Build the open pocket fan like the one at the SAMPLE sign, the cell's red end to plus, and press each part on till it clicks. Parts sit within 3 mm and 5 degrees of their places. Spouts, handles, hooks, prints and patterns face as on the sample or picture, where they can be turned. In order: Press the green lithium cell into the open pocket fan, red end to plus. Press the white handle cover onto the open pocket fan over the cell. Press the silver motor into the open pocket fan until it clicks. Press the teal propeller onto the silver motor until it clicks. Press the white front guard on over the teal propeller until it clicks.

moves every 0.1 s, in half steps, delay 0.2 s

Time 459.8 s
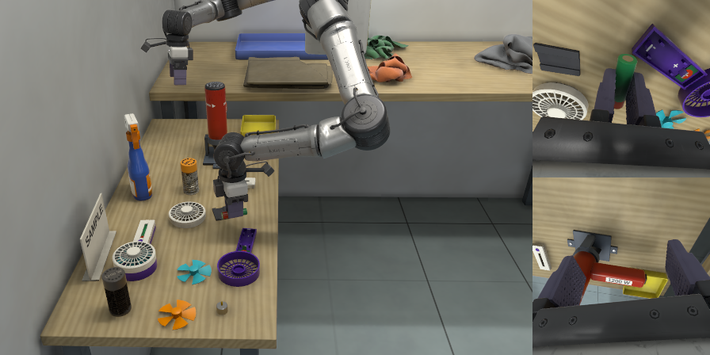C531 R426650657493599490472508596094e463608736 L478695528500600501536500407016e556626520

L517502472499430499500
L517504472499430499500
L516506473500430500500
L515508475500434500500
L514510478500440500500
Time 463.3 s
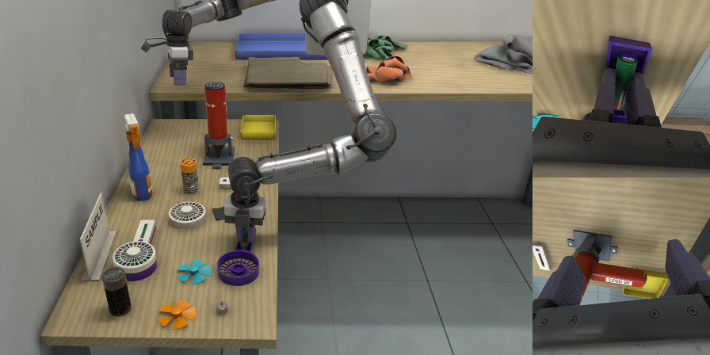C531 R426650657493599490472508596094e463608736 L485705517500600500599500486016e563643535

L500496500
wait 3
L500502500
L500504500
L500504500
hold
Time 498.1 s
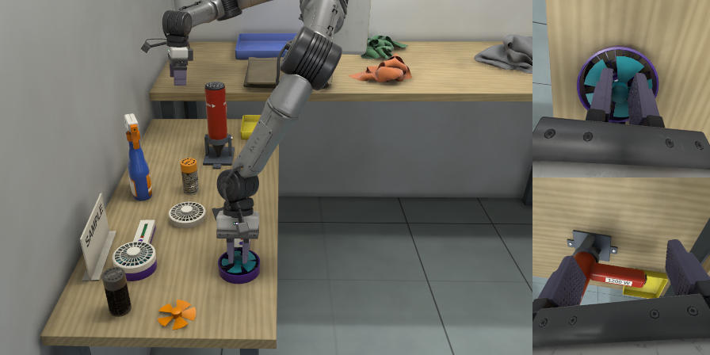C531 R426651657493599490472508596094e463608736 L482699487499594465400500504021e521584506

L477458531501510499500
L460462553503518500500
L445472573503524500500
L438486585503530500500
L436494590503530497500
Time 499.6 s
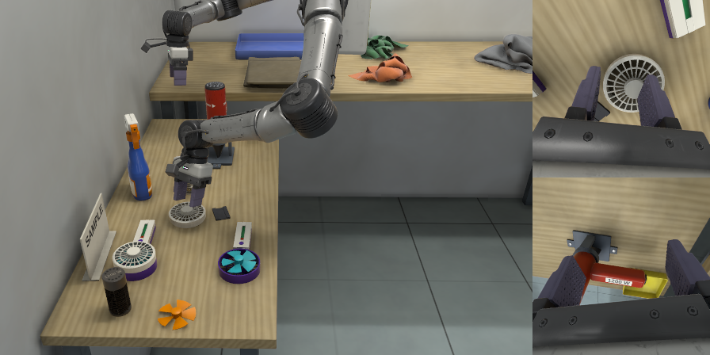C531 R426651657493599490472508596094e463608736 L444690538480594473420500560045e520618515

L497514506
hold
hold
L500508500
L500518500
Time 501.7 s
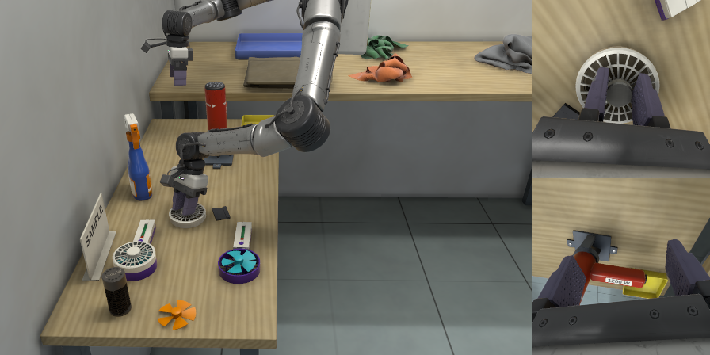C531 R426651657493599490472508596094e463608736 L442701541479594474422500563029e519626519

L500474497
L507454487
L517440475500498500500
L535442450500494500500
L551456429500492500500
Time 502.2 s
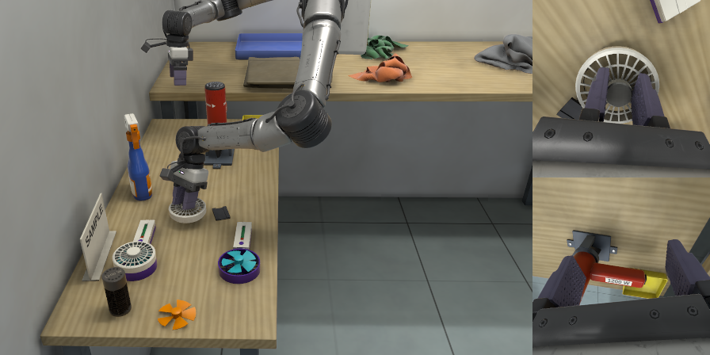C531 R426651657493599490472508596094e463608736 L443694540479594474422500563028e520622517

L561474416500492500500
L562486412500490500500
L562496412501490499500
L562498412501490499500
L564500410500490500500
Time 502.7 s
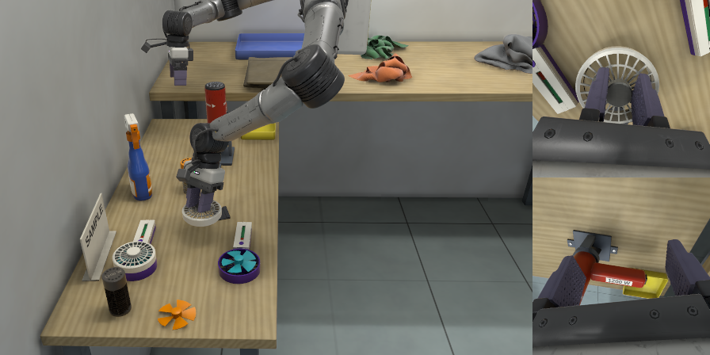C531 R426651657493599490472508596094e463608736 L456686521481594473418500557028e523594507

L565500409500490500500
L566502410499492499500
L562504415499492499500
L553508426500492500500
L542512440500494500500
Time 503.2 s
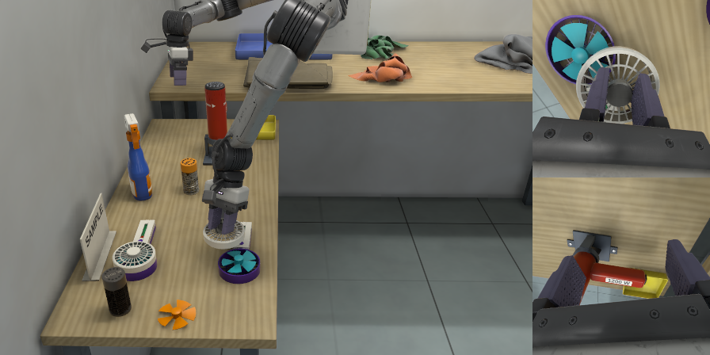C531 R426651657493599490472508596094e463608736 L474686496483594471413500550028e515568508

L526516464500496500500
L513518485
L503512497
L501506499
hold
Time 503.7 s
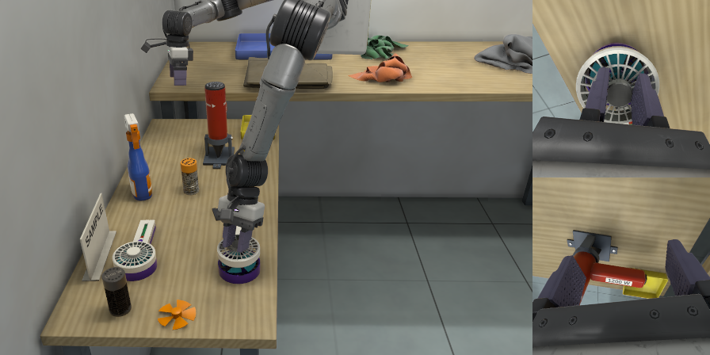C531 R426651657493599490472508596094e463608736 L480690487484594471412500547028e516569508

hold
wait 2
L499500501
L497500503
hold
hold
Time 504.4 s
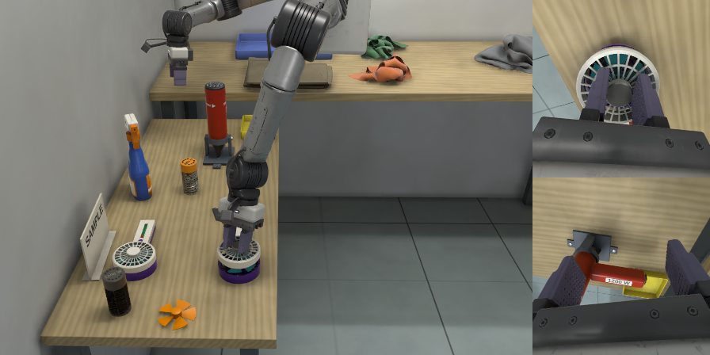C531 R426651657493599490472508596094e463608736 L480690487484594471412500547028e516570507

hold
L500506500
L500514500
L501520501
L503522500
L500522500
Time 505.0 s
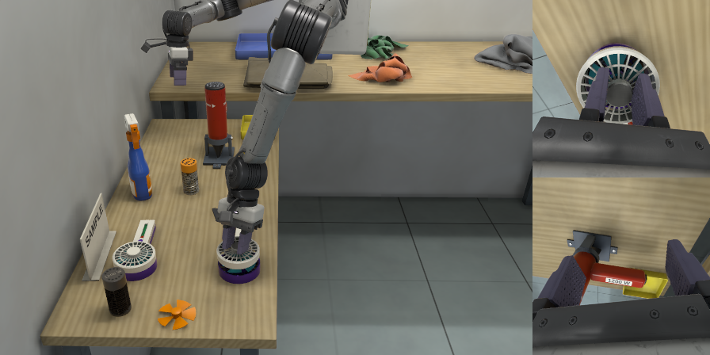C531 R426651657493599490472508596094e463608736 L480692487484594471412500547029e517573507

L499518499
hold
hold
hold
hold
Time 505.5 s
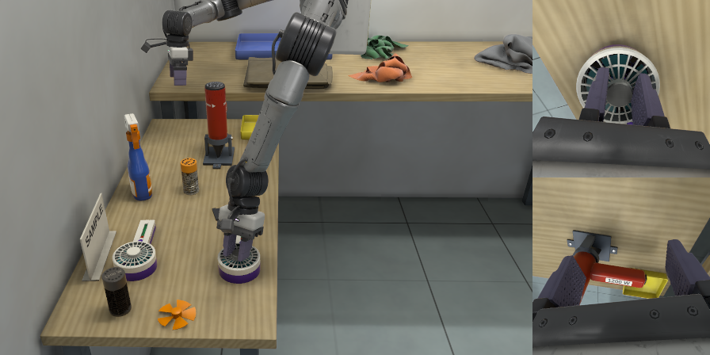C531 R426651657493599490472508596094e463608736 L480696487484594471412500547029e519577506

L500506500
L499512501
L501520501
L501526501
L503532503
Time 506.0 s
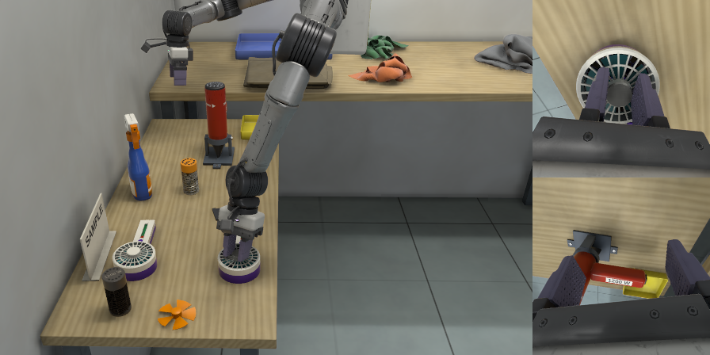C531 R426651656493599490472508596094e463608736 L480696487485594471412500547028e519577506

L503538503
hold
L503536503
L501528501
L501516501
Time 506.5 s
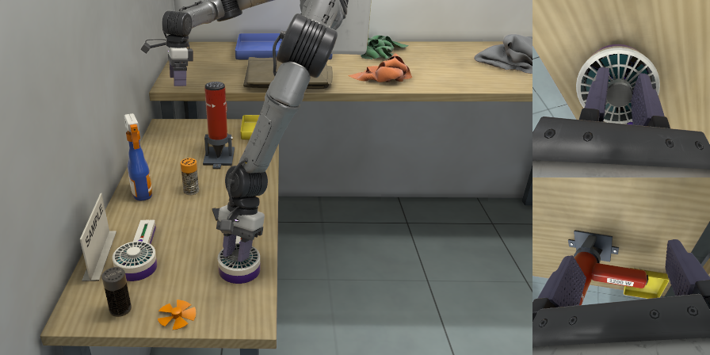C531 R426651656493599490472508596094e463608736 L480696487485595472412500547029e519578506

L500506500
L500496500
L500494500
hold
hold
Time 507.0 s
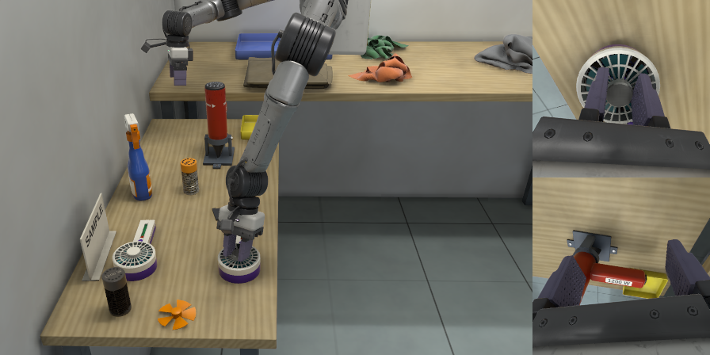C531 R426651657493599490472508596094e463608736 L480696488484594471412500547029e518577506

hold
hold
L500502500
L499506499
hold
hold
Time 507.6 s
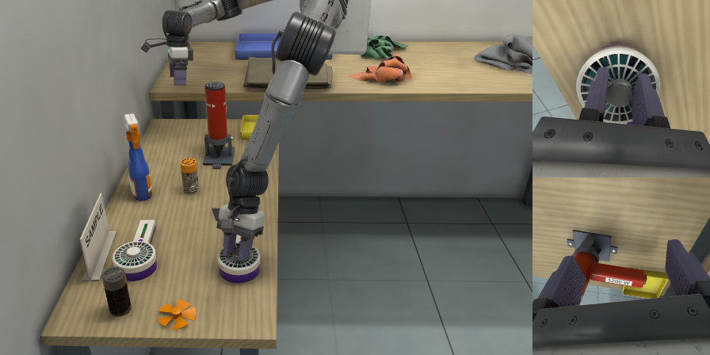C531 R426651657493599490472508596094e463608736 L480696487484594471412500547029e518577506

hold
L500502500499500501531
hold
hold
hold
hold
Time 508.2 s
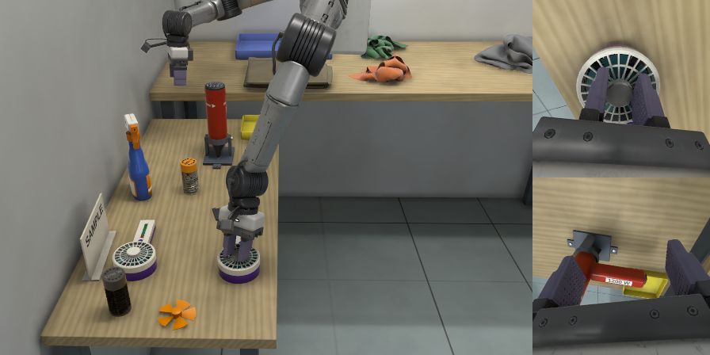C531 R426651657493599490472508596094e463608736 L480696487484594471412500547029e519577506

hold
hold
hold
L499494501
L500484500
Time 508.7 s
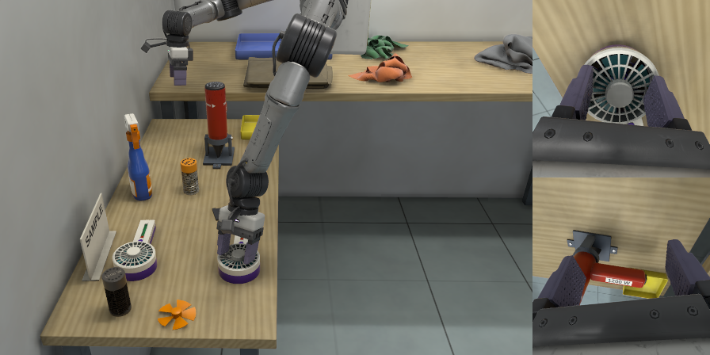C531 R426651657493599490472508596094e463608736 L480696487484594471412500547060e519577506

L501464501
L501442504
L505422514
L514412526
L521414538
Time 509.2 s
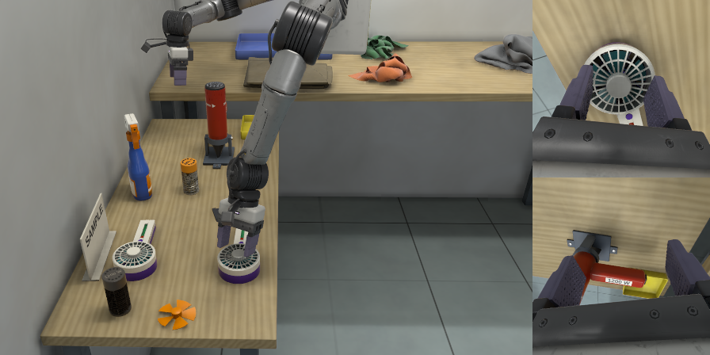C531 R426651657493599490472508596094e463608736 L480689488484594471412499547060e516569507

L523426544
L521446538
L515466527
L510482516
hold
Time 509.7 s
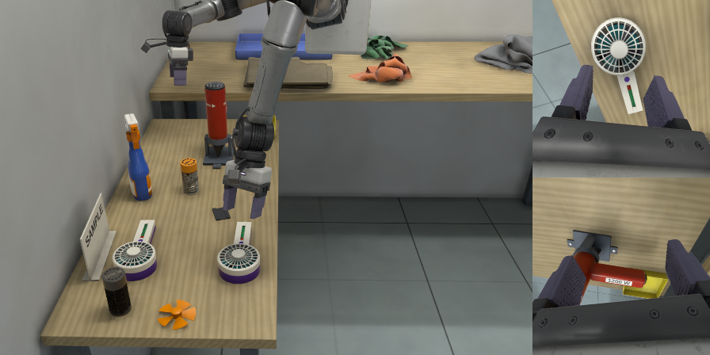C531 R426651657493599490472508596094e463608736 L485670496484594470412499547060e516548512

hold
hold
hold
L499500501
hold
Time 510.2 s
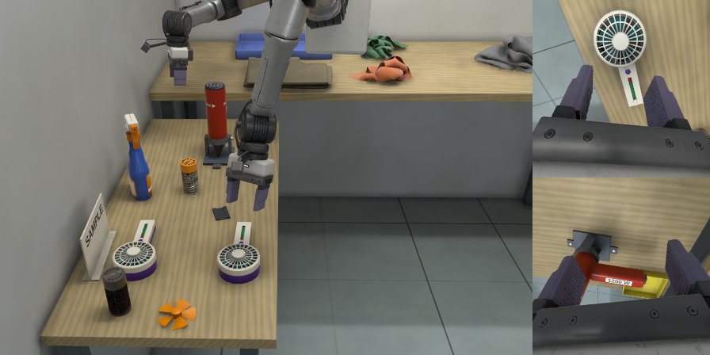C531 R426651657493599490472508596094e463608736 L486667498484594471412500547060e516545513

hold
hold
hold
hold
hold
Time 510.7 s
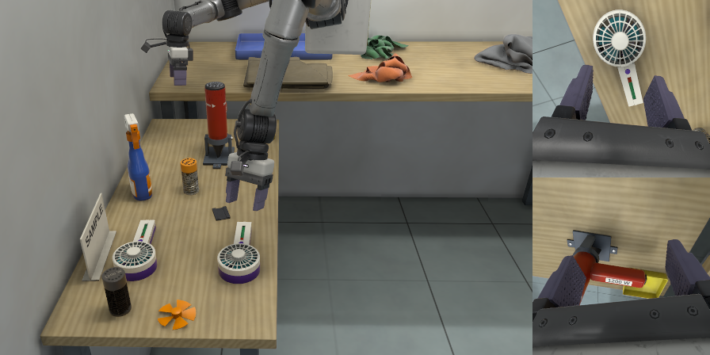C531 R426651657493599490472508596094e463608736 L486668499484594471412500547060e516545513

done
